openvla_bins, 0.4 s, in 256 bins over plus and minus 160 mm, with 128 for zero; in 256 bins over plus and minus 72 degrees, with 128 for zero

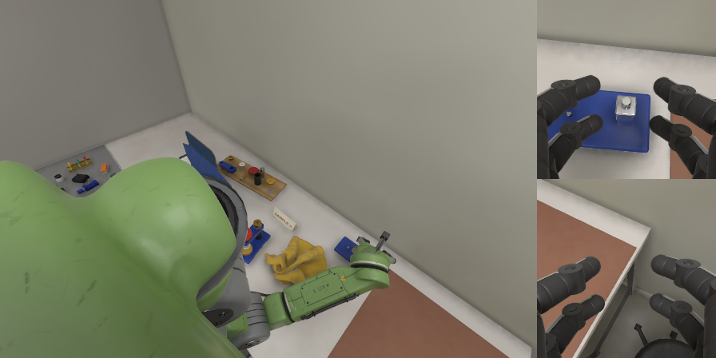R 623 447 284, 20 2 98, 96 20 -20, 40, tips 18 -28 146, 18 28 147, -18 28 147, -18 -28 147. L 351 246 716, 47 13 88, 75 47 -47, 42, tips 18 29 147, 18 -29 147, -18 -28 147, -18 29 147. Base. Head 51 45. Camera 1639, 0 -70 -71

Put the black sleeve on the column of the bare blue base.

128 128 128 128 128 128 81 128 128 128 128 128 128 128 128 128 128 128 128 90 91 126 129 122 122 102 128 130 128 128 127 128 128 126 128 128 130 128 128 128 128 128 128
